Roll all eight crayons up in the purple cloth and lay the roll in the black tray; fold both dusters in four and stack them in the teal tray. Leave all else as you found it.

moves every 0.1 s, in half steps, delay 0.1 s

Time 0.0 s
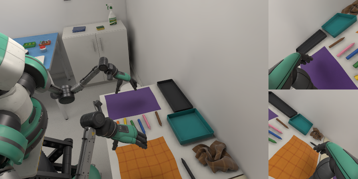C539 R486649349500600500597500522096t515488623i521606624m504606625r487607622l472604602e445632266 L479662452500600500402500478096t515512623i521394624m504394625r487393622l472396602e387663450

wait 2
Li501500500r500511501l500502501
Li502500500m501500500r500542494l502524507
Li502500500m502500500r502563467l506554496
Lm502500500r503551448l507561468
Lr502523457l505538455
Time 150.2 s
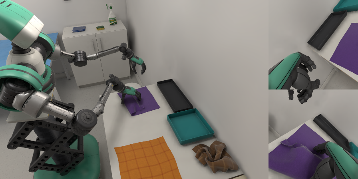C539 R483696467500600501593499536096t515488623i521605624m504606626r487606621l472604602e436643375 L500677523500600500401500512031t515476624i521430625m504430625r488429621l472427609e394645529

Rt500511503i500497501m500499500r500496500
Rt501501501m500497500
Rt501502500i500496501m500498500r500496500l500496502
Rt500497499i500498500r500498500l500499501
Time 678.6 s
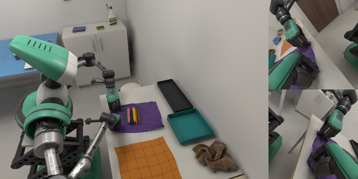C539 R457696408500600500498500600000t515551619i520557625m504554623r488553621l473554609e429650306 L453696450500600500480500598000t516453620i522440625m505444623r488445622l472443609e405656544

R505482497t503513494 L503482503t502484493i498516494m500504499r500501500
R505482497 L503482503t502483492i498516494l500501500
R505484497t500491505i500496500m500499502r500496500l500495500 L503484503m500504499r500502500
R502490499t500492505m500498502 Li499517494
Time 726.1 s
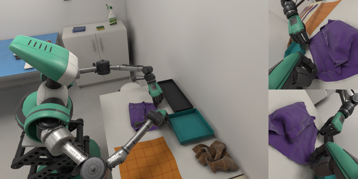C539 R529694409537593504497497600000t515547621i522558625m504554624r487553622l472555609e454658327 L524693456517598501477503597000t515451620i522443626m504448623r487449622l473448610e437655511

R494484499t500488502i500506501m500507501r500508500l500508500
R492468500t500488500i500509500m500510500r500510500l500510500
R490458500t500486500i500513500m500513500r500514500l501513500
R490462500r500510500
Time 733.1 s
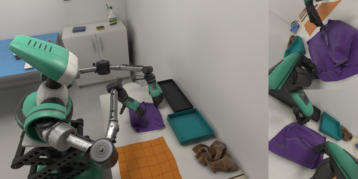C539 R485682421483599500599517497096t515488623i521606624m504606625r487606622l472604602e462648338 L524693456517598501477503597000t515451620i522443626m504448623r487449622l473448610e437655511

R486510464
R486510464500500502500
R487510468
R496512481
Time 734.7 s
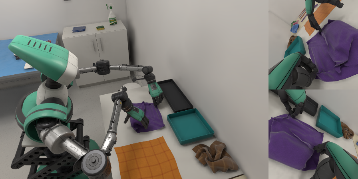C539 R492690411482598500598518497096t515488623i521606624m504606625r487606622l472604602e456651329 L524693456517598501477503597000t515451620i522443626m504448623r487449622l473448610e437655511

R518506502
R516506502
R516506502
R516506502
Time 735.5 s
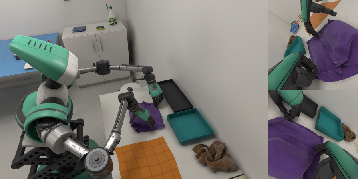C539 R500691412482598500598518497096t515488623i521606624m504606625r487606622l472604602e458651332 L524693456517598501477503597000t515451620i522443626m504448623r487449622l473448610e437655511

R496458507t500508502i500498501m500496501r500498500l500498501
R482474516t500514501i500492501m500490500r500492500l500494503
R467486525t500516501i500489501m500487500r500489500l500492504
R460492530t500512500i500487500m500488500r500489500e510492517
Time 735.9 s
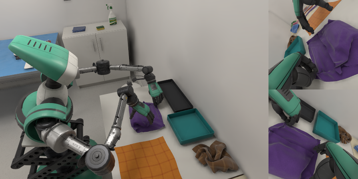C539 R499683413483598500598517497096t515492624i521604625m504604625r487605622l472603603e460649334 L524693456517598501477503597000t515451620i522443626m504448623r487449622l473448610e437655511

R460494530t500511500i500489500m500488500r500489500l500495503e510490517
R460494530t500506500i500488500m500488500r500489500l500492503
R461494528t500506500i500490500m500494500r500489500l500488503
R460492530t500504500i500495500m500495500r500496500
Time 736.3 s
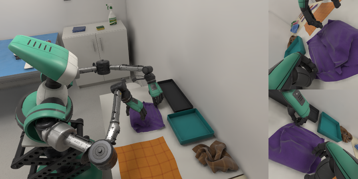C539 R491682420483598500598517497064t515509624i521588625m504587625r487590622l472595607e462648338 L524693456517598501477503597000t515451620i522443626m504448623r487449622l473448610e437655511

R460492530t501500500i499500500m500499500r500495500l500493500
R458494529t501507500i500497500m500497500e512484526
R463494526t500501500i500498500r500498500l500499500e509472521
R478496515t500507500i500496500m500498500r500499500e505480514
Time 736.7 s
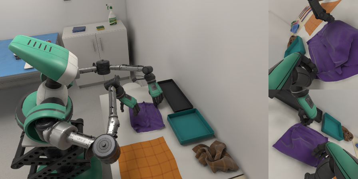C539 R481680427483598500598517497053t515514624i521581625m504581625r487581622l472582609e465646344 L524693456517598501477503597000t515451620i522443626m504448623r487449622l473448610e437655511

R492498506t500498500i500499500
Rt500498500i500501500
Ri500501500
R498500500t500499500i500499500m500499500r500499500l500499500
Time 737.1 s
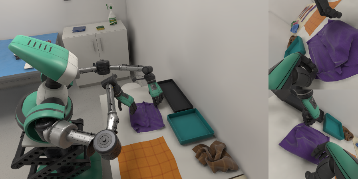C539 R478680429482598500598518497048t515516624i521579625m504579625r487580622l472582609e466643346 L524693456517598501477503597000t515451620i522443626m504448623r487449622l473448610e437655511

R495508503500496498500i500499500
R494516509501492496500
R493520511501490496500
R493522511500488498500
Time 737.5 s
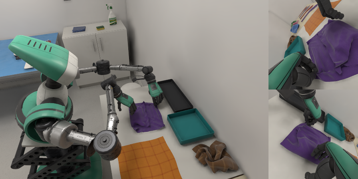C539 R478682430484599500599516500049t515515624i521578626m504579625r487579622l472581609e466644346 L524693456517598501477503597000t515451620i522443626m504448623r487449622l473448610e437655511

R493522511500488498500
R494522509500490498500
R495522505500494498500
R496524501
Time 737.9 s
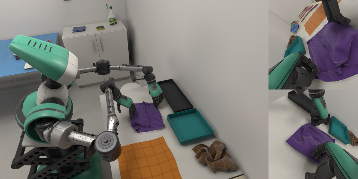C539 R476687432485599499599515508049t515515624i521578626m504578625r487579622l472581609e466647346 L524693456517598501477503597000t515451620i522443626m504448623r487449622l473448610e437655511

R498524500
R498524500
R497520497
R497516497
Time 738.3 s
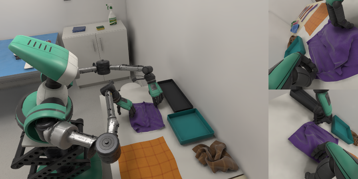C539 R476691433486599499599514509047t515515624i521577625m504578625r487579622l472581609e465649346 L524693456517598501477503597000t515451620i522443626m504448623r487449622l473448610e437655511

R499518498i500504501
R498518500m500504502
R492518498i501506500m500505502r500501500
R490512498i501505500m500506502
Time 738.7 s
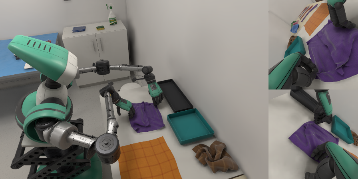C539 R475693432487599499599513509046t515515624i521576626m504575624r487578622l472581609e465650346 L524693456518598501477503597000t515451620i522443626m504448623r487449622l473448610e437655511

R488506497i500501500
R486506497i500499500m500505501
Ri500498500
hold
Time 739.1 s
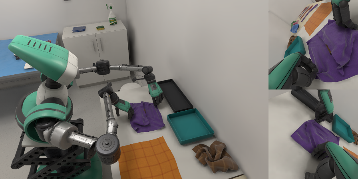C539 R473694432487599499599513509050t515515624i521580626m504580626r487579622l472581609e465651346 L524693456518598501477503597000t515451620i522443626m504448623r487449622l473448610e437655511

Rm499501501
Rm499500501
hold
Rm500499500
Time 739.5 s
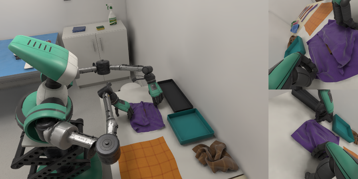C539 R473694432487599499599513509050t515515624i521579626m504580626r487579622l472581609e465651346 L524693456518598501477503597000t515451620i522443626m504448623r487449622l473448610e437655511

hold
hold
R499486498t500505500i500496500m500496500r500496500l500496500e500486498
R499466498t500507499m500498499r500494500l500494500
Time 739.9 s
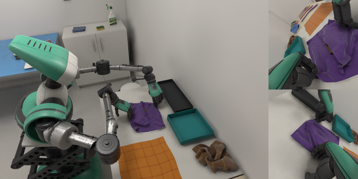C539 R473694432487599499599513509049t515515624i521579626m504579626r487579622l472581609e465651346 L524693456517598501477503597000t515451620i522443626m504448623r487449622l473448610e437655511

R500450500t501517497i499491499m500495499r500494500l500494500
R498452500t502526493i499486497m500492498r500494500l500495500
R498470500t500501500i500498499m500499500r500498500l500498500
Rt499488503i500506501r500502500l500502500
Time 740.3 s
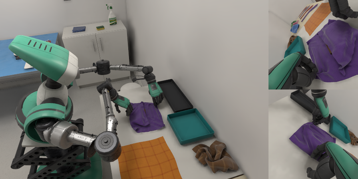C539 R472686432486599499599514509031t516527623i521571625m504575625r487573622l472575609e466646346 L524693456517598501477503597000t515451620i522443626m504448623r487449622l473448610e437655511

Rr500504500
Ri500504501
R502498499500498498500t500503500i500498500m500498500r500496500l500497500
R519494490501486496500i500495500m500496501l500495500
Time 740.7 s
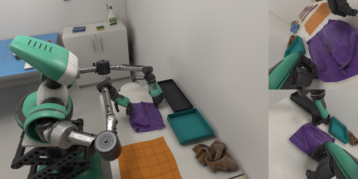C539 R472684432486599499599514509039t515521625i521574625m504574625r487575622l472576609e466646346 L524693456517598501477503597000t515451620i522443626m504448623r487449622l473448610e437655511

R538488478501472494500r500495500
R548486472503466495500t499500500i500499500m500499500
R547486474504466493500t500507498i500497499m500499499
R547486474504466493500t500501500i500499500m500498500
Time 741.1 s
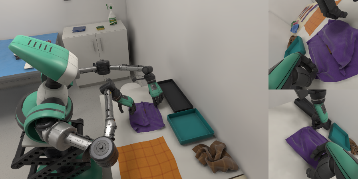C539 R479682428490599498596511526031t515525624i521570625m504571626r487569622l472571609e462646338 L524693456517598501477503597000t515451620i522443626m504448623r487449622l473448610e437655511

R547486474504464493500t501506499i500497500m500497500
R547486474504464493500t501511497i500494499m500496499
R547486474504466493500t500497501i501500500m500499500
R547490476503466495500i500502500e476498470
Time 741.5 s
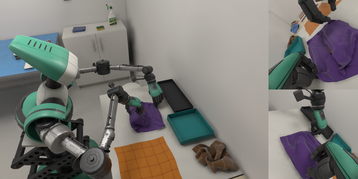C539 R490679423496600498586505551020t516532623i521566625m504568625r487569622l472571609e456647328 L524693456517598501477503597000t515451620i522443626m504448623r487449622l473448610e437655511

R544492478504466493500t499493502i500503501r500499500l501499500
R542498481501468488500
R539504485497468485500m500499500
R538508486495470485500l500499500
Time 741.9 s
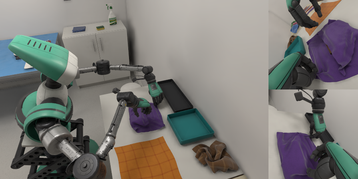C539 R499678418501600499572500569027t515526624i521568625m504568625r487569622l472571609e452647323 L524693456517598501477503597000t515451620i522443626m504448623r487449622l473448610e437655511

R536512488494470484500
R535512490494468484500
R535512490495468485500
R533512489496470483500
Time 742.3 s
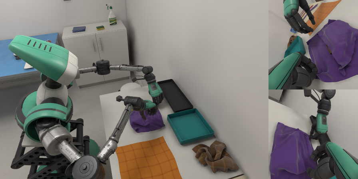C539 R508680415513599497554496584026t515527624i521568625m504567625r487568622l473570609e451649323 L524693456517598501477503597000t515451620i522443626m504448623r487449622l473448610e437655511

R536512488496470483500
R536512488495470485500
R535512490495470485500
R536512488494468482500
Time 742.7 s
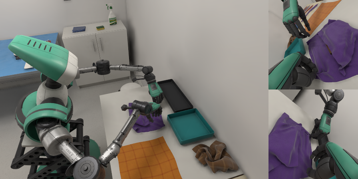C539 R516682413525597498532494594026t515527624i521568625m504567625r487568622l473570609e451651323 L524693456517598501477503597000t515451620i522443626m504448623r487449622l473448610e437655511

R536512488494468482500e505502505
R536512488495470485500
R533510489495472485500
R518508492496482491500
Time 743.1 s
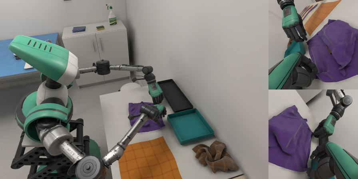C539 R525685410538593501508495600026t515527624i521568625m504567625r487568622l473570609e453652325 L524693456517598501477503597000t515451620i522443626m504448623r487449622l473448610e437655511

R505502497
hold
hold
R505508497
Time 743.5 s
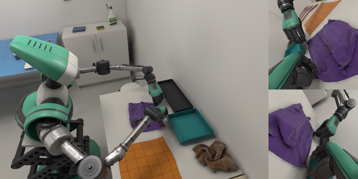C539 R529686409542591504497497600026t515527624i521568625m504567625r487568622l473570609e453653325 L524693456517598501477503597000t515451620i522443626m504448623r487449622l473448610e437655511

R510516494
R510518494
R510518494
R505516497
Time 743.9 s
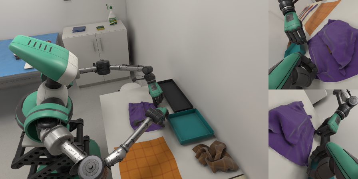C539 R530689408542591503498497600026t515527624i521568625m504567625r487568622l473570609e453654326 L524693456517598501477503597000t515451620i522443626m504448623r487449622l473448610e437655511

R502514500
R500512500
R498514500
R498514500
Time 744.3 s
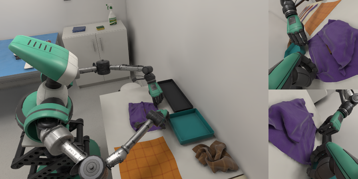C539 R531692408542591503498497600026t515527624i521568625m504567625r487568622l473570609e453655326 L524693456517598501477503597000t515451620i522443626m504448623r487449622l473448610e437655511

R500512500
R500506500
hold
hold
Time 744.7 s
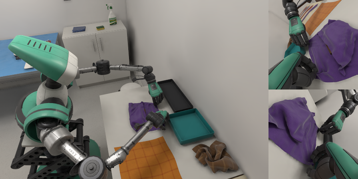C539 R531695408543590504498497600026t515527624i521568625m504567625r487568622l472569609e453656326 L524693456518598501477503597000t515451620i522443626m504448623r487449622l473448610e437655511

Rt500501500i500498500m500499500r500498500l500499500
Rt500505499i500497499
Rt501511497i500494498m500497499r500496500l500497500
Rt502519494i500491497m500495498
Rt503524491i500488496m500493497
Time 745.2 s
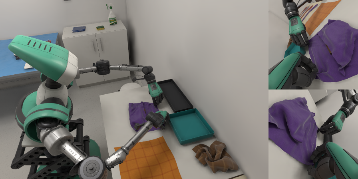C539 R531695408543590504497497600015t516534623i521563624m504565625r487565622l472568609e453656326 L524693456517598501477503597000t515451620i522443626m504448623r487449622l473448610e437655511

Rt502518493m500495498r500497500l501495500
Rt500507497i500495499r500496500l501494500
Rt500502500i499496500m500499501r500496500l500494500
Rt500504499i499494499m500498501r500497500
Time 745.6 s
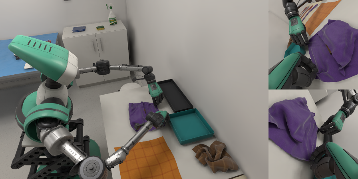C539 R531695408543590504497497600000t517547618i521559623m504560622r487562622l472565609e453656326 L524693456517598501477503597000t515451620i522443626m504448623r487449622l473448610e437655511

Rt501508497i499492498m500497500r500497500l500497500
Rt501503500i500494499m500498500r500497500l500497500
Rt500498502i500497500m500500501r500497500
R500500500t500499501i500496499m500500501l500498500
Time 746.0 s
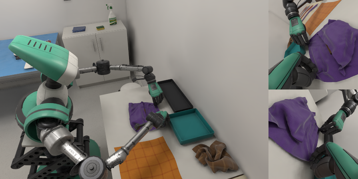C539 R531695408542591503498497600000t516546620i521558624m504558624r487557622l473559609e453656326 L524693456517598501477503597000t515451620i522443626m504448623r487449622l473448610e437655511

Rt500501500i500495499m500498500r500497500l500498500
Rl500498500
Rl500498500
Rt501504499i499496499m500499500r500499500
Rm500499500l500499500
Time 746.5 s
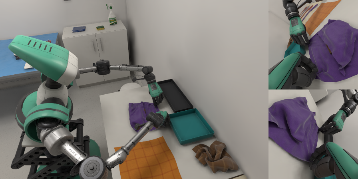C539 R531695408542591503498497600000t516544621i521556625m504556624r487554622l473556609e453656326 L524693456517598501477503597000t515451620i522443626m504448623r487449622l473448610e437655511

Rr500499500l500499500
Ri500495499m500498500l500499500
Rr500499500
Rt501505498i500495498l500499500
Rt501506498i500495498m500498499r500499500l500499500
Rt501507498i500494498r500499500
R498496500l500499500
R496490501
R496484501m500498499r500499500
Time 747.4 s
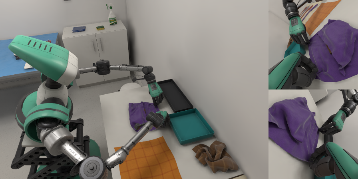C539 R531695408542591503498497600000t516545622i521556625m504555624r487552622l473554609e453656326 L524693456517598501477503597000t515451620i522443626m504448623r487449622l473448610e437655511

R496482501t501507497l500499500
R496486501
hold
hold
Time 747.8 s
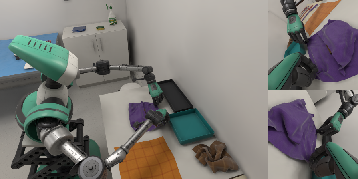C539 R530692408542591503498497600000t516545622i521556625m504555624r487551622l473553609e453655326 L524693456517598501477503597000t515451620i522443626m504448623r487449622l473448610e437655511

hold
R494490501501500506500 L496486499501500504500
R490478500499500512500 L494474501500500508500
R490472500499500514500 L494468501500500510500
R489472502498500516500 L492470500499500512500
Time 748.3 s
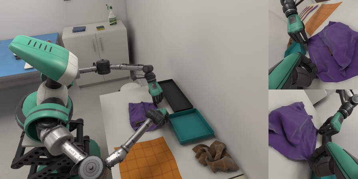C539 R529690408538592503498497600000t516545622i521555625m504555624r487551622l473553609e454654326 L524690456514599501477502597000t515451620i522443626m504448623r487449622l473448610e438654510

R489472502498500516500 L490470498499500512500
R488472499498500516500e510482509 L490470500500500510500e506476493
R484472500498500518500 L486470499499500512500
R480472499497500522500 L482472500499500514500
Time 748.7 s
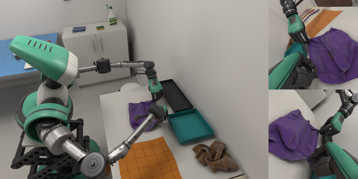C539 R526684408527596502498498600000t516545622i521555625m504555624r487551622l473553609e456651328 L522684455506600501477501597000t515451620i522443626m504448623r487449622l473448610e439649507

R480472497499500522500 L478472499499500514500
R478474497499500522500 L476472498499500514500
R476476498496500524500 L474476498499500514500
R474476498496500524500 L474478498499500514500
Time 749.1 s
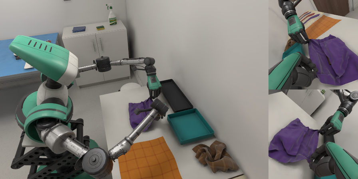C539 R522679408513599501498499600000t516545622i521555625m504555624r487551622l473553609e458649331 L517679455497600500477500597000t515451620i522443626m504448623r487449622l473448610e440646507

R474482498499500522500 L472482497499500512500
R472486497499500522500 L470486497499500512500
R470488497497500522500 L468490496499500512500
R470490497497500520500 L467490498499500512500
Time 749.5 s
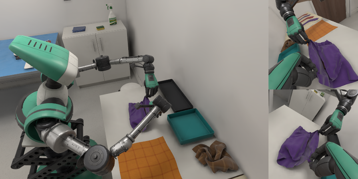C539 R514675407493600500498500600000t515545622i521555625m504555624r487551622l473553609e459648333 L510674454486599499477498597000t515451620i522443626m504448623r487449622l473448610e439645508

R470492497497500520500 L467492498499500514500
R470494497497500520500 L470492497499500512500
R482496498499500514500 L480496497498500508500
hold
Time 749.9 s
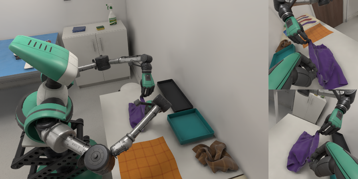C539 R508673407480598498498502600000t515545622i521555625m504555624r487551622l473553609e459648333 L504673454478598498477497597000t515451620i522443626m504448623r487449622l473448610e438646511

hold
hold
hold
R484504498501500504500 L486502499501500504500e496496507
